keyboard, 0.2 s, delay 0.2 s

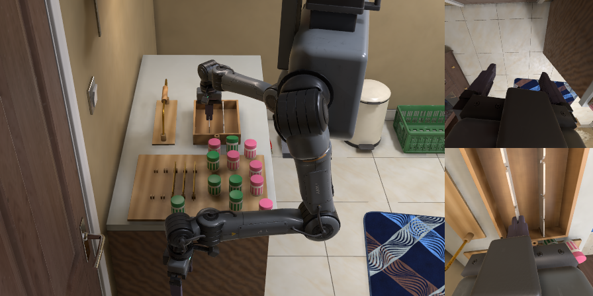R -44 1324 1888, 0 100 0, 100 0 2, 2. L -103 1281 1028, 0 100 0, 21 0 98, 94. Base. Camera 2253, 0 62 79, 100 -1 0

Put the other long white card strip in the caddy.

R> f10 x2
